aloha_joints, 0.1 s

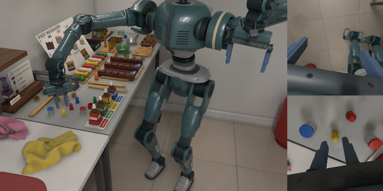R joints 89 39 -110 63 -81 71 -38, 571 -319 64, 0 -1 -100, -87 49 0, 30. L joints 16 119 5 114 125 -98 24, 305 396 373, 0 0 -100, 0 -100 0, 110. Torso joints 406. Base. Camera 1174 567 753, -70 -48 -53, -57 82 1
[0.285, 2.068, 0.086, 1.997, 2.173, -1.702, 0.416, 1.00, 1.548, 0.683, -1.927, 1.106, -1.420, 1.236, -0.663, 0.27, 0.406, 0.000, 0.000, 0.000]

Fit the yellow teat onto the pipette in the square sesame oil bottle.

[0.283, 2.069, 0.087, 1.996, 2.174, -1.702, 0.416, 1.00, 1.534, 0.677, -1.928, 1.095, -1.423, 1.223, -0.666, 0.27, 0.406, 0.000, 0.000, 0.000]
